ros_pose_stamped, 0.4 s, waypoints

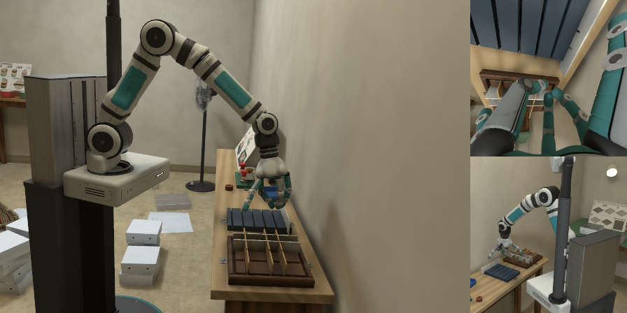R 604 94 108, 27 -14 -95, 91 -29 30, 12, tips 0 -14 147, 112 -36 129, 8 11 146, -9 12 146, -112 -36 129. Base. Camera 798 -960 551, -30 92 -27, 94 33 7
pose: {position: {x: 0.6038, y: 0.0939, z: 0.1084}, orientation: {x: 0.800, y: 0.579, z: 0.071, w: 0.137}}
gripper: {position: 0.0124}
thumb: {thumb_x: 0.0000, thumb_y: -0.0141, thumb_z: 0.1469}
index: {index_x: 0.1119, index_y: -0.0361, index_z: 0.1293}
middle: {middle_x: 0.0084, middle_y: 0.0113, middle_z: 0.1463}
ring: {ring_x: -0.0087, ring_y: 0.0116, ring_z: 0.1462}
little: {little_x: -0.1118, little_y: -0.0361, little_z: 0.1293}
base: {forward: 0.0000, left: 0.0000, turn_left: 0.000}

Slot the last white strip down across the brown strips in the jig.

pose: {position: {x: 0.6083, y: 0.1792, z: 0.1009}, orientation: {x: 0.639, y: 0.749, z: -0.049, w: 0.170}}
gripper: {position: 0.0129}
thumb: {thumb_x: 0.0000, thumb_y: -0.0137, thumb_z: 0.1464}
index: {index_x: 0.1121, index_y: -0.0361, index_z: 0.1291}
middle: {middle_x: 0.0089, middle_y: 0.0118, middle_z: 0.1462}
ring: {ring_x: -0.0088, ring_y: 0.0118, ring_z: 0.1462}
little: {little_x: -0.1121, little_y: -0.0361, little_z: 0.1291}
base: {forward: 0.0004, left: 0.0002, turn_left: 0.000}
